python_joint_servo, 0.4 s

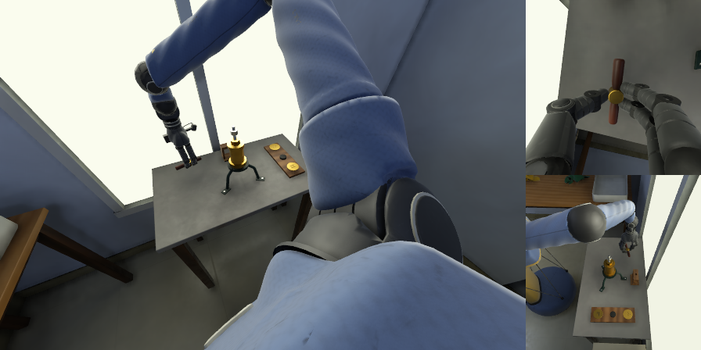R joints -54 146 39 106 -56 21 -18, 769 -285 86, 0 0 -100, -99 13 0, 15, tips 0 -18 176, 15 20 178, -15 19 178. Torso joints 549. Base. Camera 111 -65 607, 47 -52 -71, -74 -67 0
arm.servo_j([-0.939, 2.545, 0.688, 1.843, -0.970, 0.358, -0.311])
arm.gripper.move(0.015)
arm.move_thumb(0.000, -0.018, 0.176)
arm.move_index(0.015, 0.020, 0.178)
arm.move_middle(-0.015, 0.019, 0.178)
torso.move(0.549)
base.move(0.000, 0.000, 0.000)

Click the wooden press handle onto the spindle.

arm.servo_j([-0.811, 2.461, 0.760, 1.893, -1.134, 0.446, -0.362])
arm.gripper.move(0.000)
arm.move_thumb(0.000, -0.007, 0.172)
arm.move_index(0.015, 0.012, 0.175)
arm.move_middle(-0.015, 0.010, 0.175)
